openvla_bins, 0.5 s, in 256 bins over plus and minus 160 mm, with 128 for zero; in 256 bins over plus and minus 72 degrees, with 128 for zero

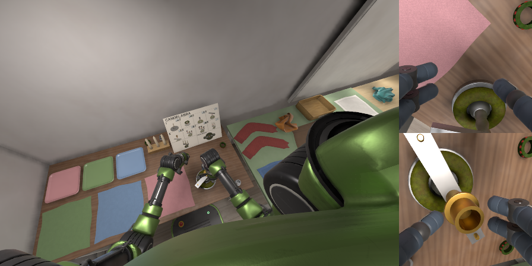R 48 242 895, -15 27 95, -44 -88 18, 44, tips 0 -31 146, 12 30 147, -12 30 146. L -105 214 933, 0 53 85, 54 -71 45, 55, tips 0 37 145, 12 -36 146, -12 -35 146. Base. Head -20 58. Camera 1073, 0 -53 -85

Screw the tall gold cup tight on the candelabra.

130 127 129 128 94 74 90 128 128 128 128 128 128 128 128 128 128 128 128 128 128 128 112 128 128 128 128 128 128 128 128 128 128 128 128 128 128
